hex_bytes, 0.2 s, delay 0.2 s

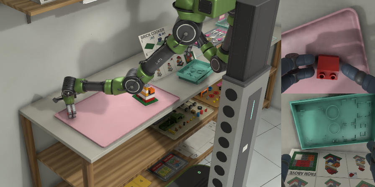R 351 1097 2296, 0 100 0, -61 0 -79, 126, tips 0 -75 146, 12 74 147, -12 74 147. L -371 1246 1772, 0 100 0, -38 0 92, 40, tips 0 29 129, 12 -28 130, -12 -28 131. Base. Camera 2034, 1 53 85, 100 -1 0

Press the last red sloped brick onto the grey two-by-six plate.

800800800800800800000800800800800800800800800800800800800800800800C188007C97FE800842801800838807800800800
